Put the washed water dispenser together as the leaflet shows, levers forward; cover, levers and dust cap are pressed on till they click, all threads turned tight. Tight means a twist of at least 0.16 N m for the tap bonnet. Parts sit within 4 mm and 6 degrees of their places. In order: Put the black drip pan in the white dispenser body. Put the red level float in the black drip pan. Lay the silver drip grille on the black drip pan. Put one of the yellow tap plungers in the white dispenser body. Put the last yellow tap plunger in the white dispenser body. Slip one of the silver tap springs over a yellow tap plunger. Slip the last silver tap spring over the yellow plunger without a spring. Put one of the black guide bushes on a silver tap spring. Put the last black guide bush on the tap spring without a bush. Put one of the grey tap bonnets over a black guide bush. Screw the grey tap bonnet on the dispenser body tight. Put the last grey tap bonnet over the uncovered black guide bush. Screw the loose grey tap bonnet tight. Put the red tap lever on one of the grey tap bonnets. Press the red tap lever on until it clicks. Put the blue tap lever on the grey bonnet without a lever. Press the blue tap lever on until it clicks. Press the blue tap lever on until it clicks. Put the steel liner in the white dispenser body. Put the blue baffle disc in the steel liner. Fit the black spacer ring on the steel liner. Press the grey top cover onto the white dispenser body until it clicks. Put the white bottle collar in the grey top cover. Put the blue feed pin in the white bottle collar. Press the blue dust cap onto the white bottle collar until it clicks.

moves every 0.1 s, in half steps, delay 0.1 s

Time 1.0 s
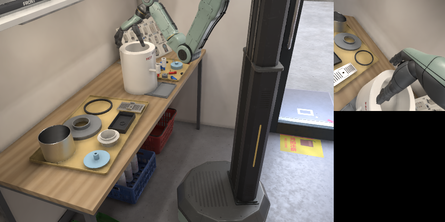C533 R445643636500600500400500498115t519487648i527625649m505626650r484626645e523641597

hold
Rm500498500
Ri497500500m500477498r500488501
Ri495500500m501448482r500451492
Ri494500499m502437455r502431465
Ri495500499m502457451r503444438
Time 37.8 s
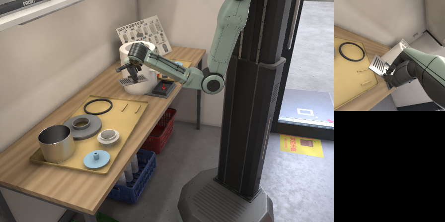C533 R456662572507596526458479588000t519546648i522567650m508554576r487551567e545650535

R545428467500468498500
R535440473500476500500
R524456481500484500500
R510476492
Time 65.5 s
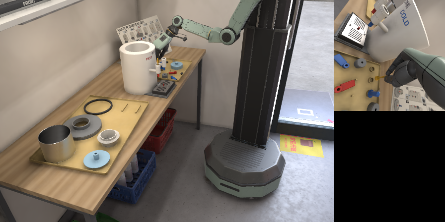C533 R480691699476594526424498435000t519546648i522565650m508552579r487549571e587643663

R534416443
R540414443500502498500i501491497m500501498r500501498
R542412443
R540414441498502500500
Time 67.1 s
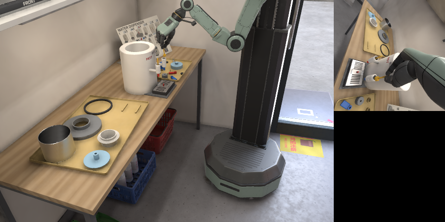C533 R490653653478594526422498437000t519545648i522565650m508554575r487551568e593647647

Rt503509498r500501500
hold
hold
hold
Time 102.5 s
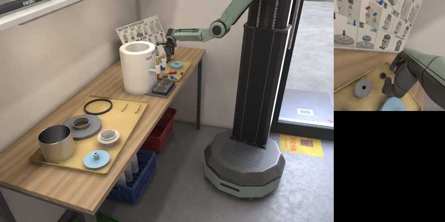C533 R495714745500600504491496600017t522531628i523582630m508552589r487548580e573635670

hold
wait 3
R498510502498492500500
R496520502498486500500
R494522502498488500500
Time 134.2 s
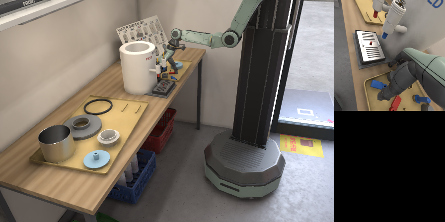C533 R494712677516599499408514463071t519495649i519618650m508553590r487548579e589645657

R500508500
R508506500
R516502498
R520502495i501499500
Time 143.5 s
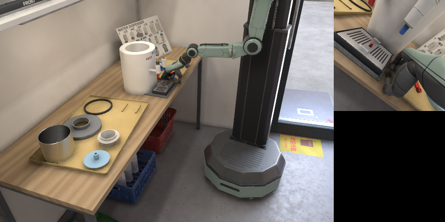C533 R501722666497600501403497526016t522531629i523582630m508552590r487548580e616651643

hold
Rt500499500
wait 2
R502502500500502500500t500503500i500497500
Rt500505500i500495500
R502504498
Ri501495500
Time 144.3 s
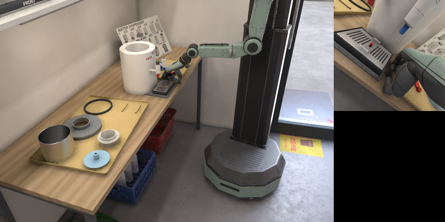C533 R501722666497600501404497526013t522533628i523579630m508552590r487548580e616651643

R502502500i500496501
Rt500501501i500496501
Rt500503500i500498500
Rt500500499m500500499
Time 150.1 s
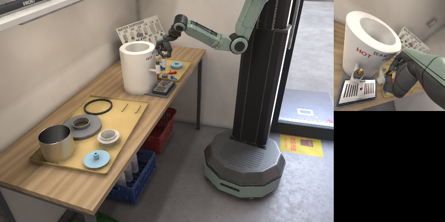C533 R490671655498600503438496578007t522537628i524572630m508553578r487550569e593648639

R500504500
hold
R500500500
hold
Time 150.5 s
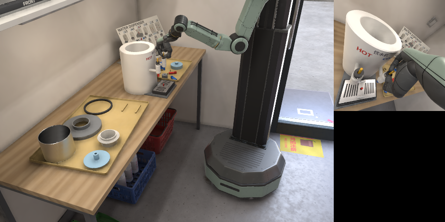C533 R490671655497600503438496578007t523537628i524572630m508553578r487551569e593648639

hold
hold
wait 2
R500500500500500498500t500502499i500498499
Rt500501500i500499500
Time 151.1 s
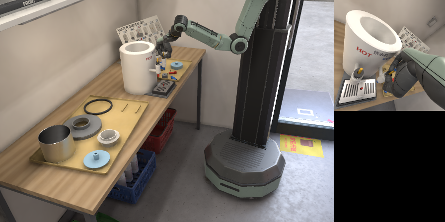C533 R490671655498600503438496578006t523537628i524572630m508553578r487551569e593648639

Rt500499500i500501500
R500498500
R500486500t500499500i500501500
R500474500t500498500i500501500
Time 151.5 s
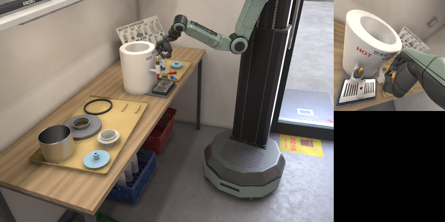C533 R490671655498600503438497578008t523536628i524574631m508553578r487551569e593648639

R500470500t500497500i499503500
R500468500i499503500m500500502r500499502
R500462500500496500500t499500500i500503500m500499506r500498505
R498454502502492500500m500500507r500499507
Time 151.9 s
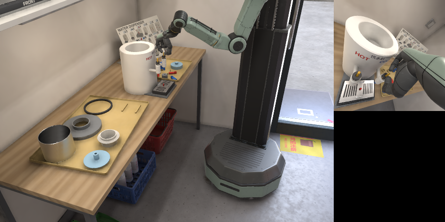C533 R490665655498600503438496578013t523533628i523577631m508553579r487550570e590647639

R498446512502486498500m500500507r500499507
R499442522502482498500m500500505
R497456532504482500500
R497474536504484500500m500500502r500500501
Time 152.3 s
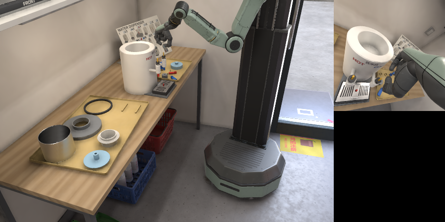C533 R490655656498600504432496573012t522534628i524578631m508553587r487549578e586645640

R499488524502490500500r500500501
hold
hold
hold
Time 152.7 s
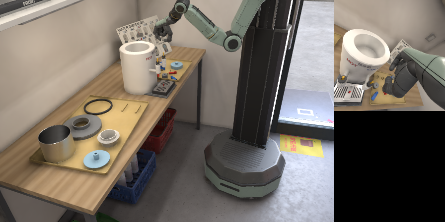C533 R490650662498600506425495566012t522534628i524578631m508553589r487548579e586645642

hold
hold
Rt500497505i498505506
Rt500485516i496519517
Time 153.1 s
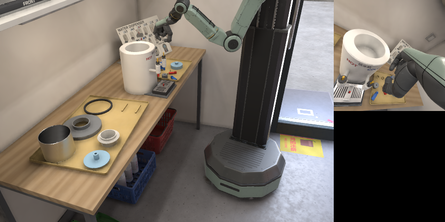C533 R490650662498600506425494566012t522534628i524578631m508553589r487548579e586645642

Rt500470520i497535518
Rt501463513i499534509
Rt499471503i500524499
Rt497485499
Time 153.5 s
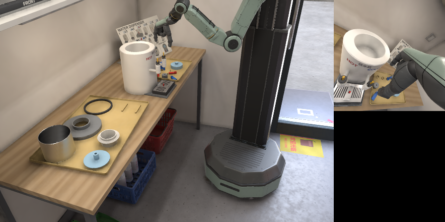C533 R490650662498600506425494566069t523498650i520618650m508553589r487548579e586645642

Rt497493498
Ri500501500
hold
hold
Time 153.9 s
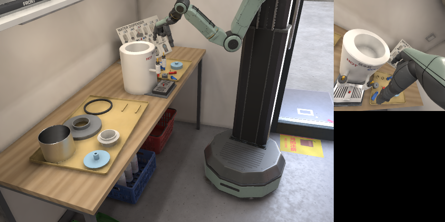C533 R490650662498600506425494566083t520487647i519626648m508553589r487548579e586645642

hold
R497516524500490498500t500506501i500498500
R493532552502480498500t500510501i500495501
R492540578506468500500t500512501i500493501
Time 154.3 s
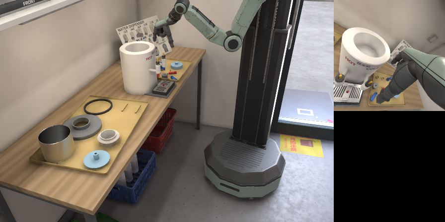C533 R489652666499600506421495562078t520491648i519623649m508553589r487548579e586645643

R492544592508458500500t500511500i500491501
R495544594508452502500t500510500i500490501
R494542592508450504500t500510500i500490500
R494540586508450504500t500510500i500490500
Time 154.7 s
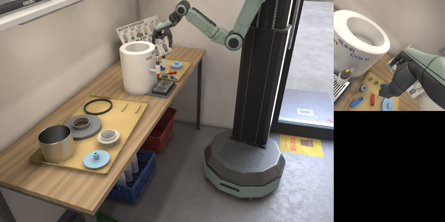C533 R487662686497599511406493532058t520505649i520611650m508553589r487548580e591647650

R494536582508450504500t500511500i500490500
R494538580508452504500t500511500i500490500
R494540578506452506500t500503500i500490500
R496542576506452506500t500502500i500495500
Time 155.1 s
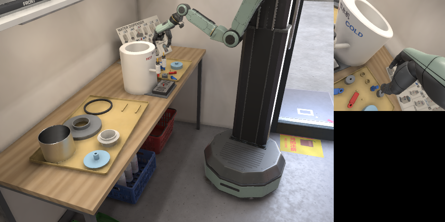C533 R486669702491599514400491499040t520517649i520599650m508553589r487548580e591645659

R496546572506454506500t500498500i500499500
R496552564506458506500t500503500i500497500m500500499r500500499
R496554556504462506500t499500500i500498500m499500500r500500501
R497554546504466506500i500499500r500500501
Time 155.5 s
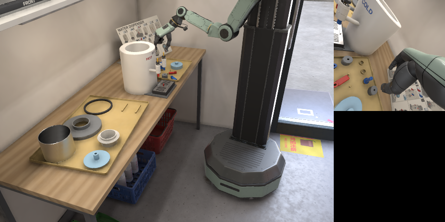C533 R484680717482597513408488464036t520518649i520594650m508553589r487548579e586641671

R499556532504470506500t500504500i500495500m500500499r500500499
R501558524504474504500t500501500i500499500m500500501r500500499
R501556520502476502500t500503500i500497500m501500500
R500556512502480502500t500499500i500502500m500500501r500500501
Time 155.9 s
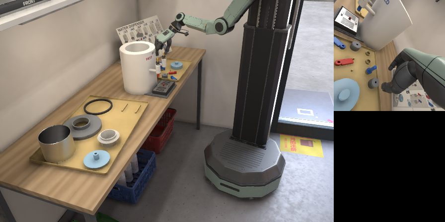C533 R484693725476596511419486442031t519521649i520590650m508553589r487548579e581635681

R500550506502486502500
R502538502
R502524500500498502500
hold
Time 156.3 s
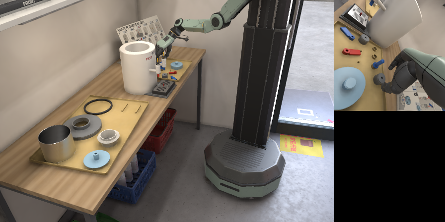C533 R484705727473596508427485434033t519520649i520592650m508553590r487548580e576629687

hold
R500500500t500501500
hold
hold
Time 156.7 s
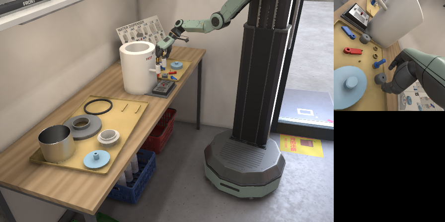C533 R484705727473596508427485433033t519520649i520592650m508553590r487548580e576629688

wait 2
R500514498
R498528498
R498528500
R500524500
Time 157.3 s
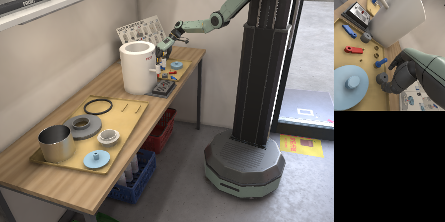C533 R484709727473596508427485433032t519521649i520592650m508553590r487548580e575627689

R502522500
R502518500500502500500
R500508500
hold
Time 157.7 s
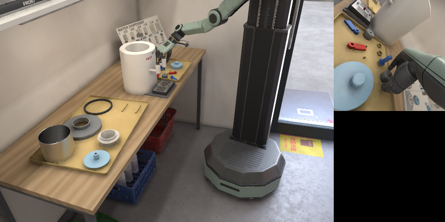C533 R484713727473596508427485434032t519521649i520592650m508553590r487548580e573624691

hold
R502500500
hold
hold
hold
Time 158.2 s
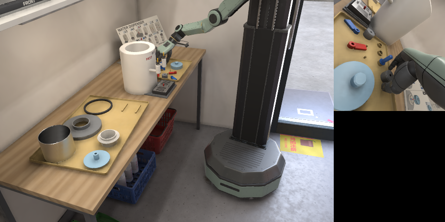C533 R484714727473596509426485434032t519521649i520592650m508553590r487548580e573625691

Rt500504500i499496500
Rt500505500i500495500
Rt500505500i500495500
Rt500504500i500494500
Rt500504500i500494500
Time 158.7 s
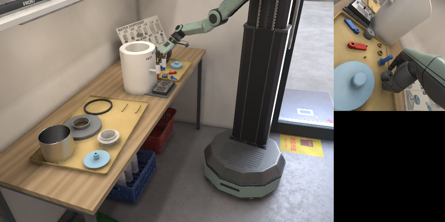C533 R484714727473596509426485434025t519526649i520587650m508553590r487548580e573625691

Rt500504500i500494500
Rt500505500i501494500
Rt500503499i500496499
Rt500508498i501491498m500500497r500500497
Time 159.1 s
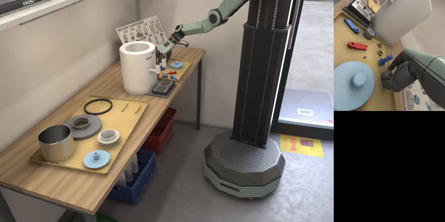C533 R484714727473596509426485434020t519528649i520583651m508553590r487548580e573625691

Rt501513497i502486497m500500496r500500496
R500492500t501514497i502487497m500500496
R502476500t501516497i502486497m500500496r500500497
R502464500m500500496r500500497
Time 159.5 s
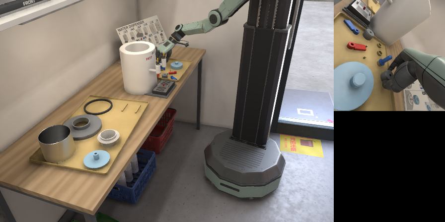C533 R484713727473596508426485434019t519529649i520581650m508553586r487549576e573625691

R500458498m500500496r500500497
R500450490i502485496m500500496r500500497
R501444476t502515497m500500496r500501497
R501438466500498500500
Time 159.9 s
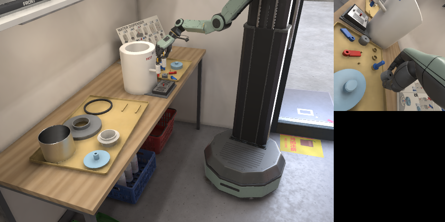C533 R484702725473596509426485434018t519529649i520581650m508553580r487549572e577630686

R503436456m500501497r500501497
R507436446
R510436440
R512434430r500502499
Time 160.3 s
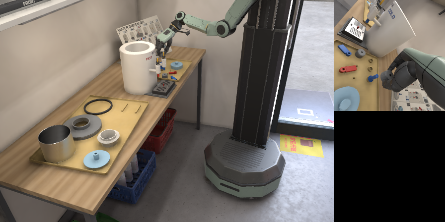C533 R485689717473596509427485434019t520529649i520581650m508554576r487550569e583637677

R516432422
R522432413498498500500
R526432409
R525434405498496498500
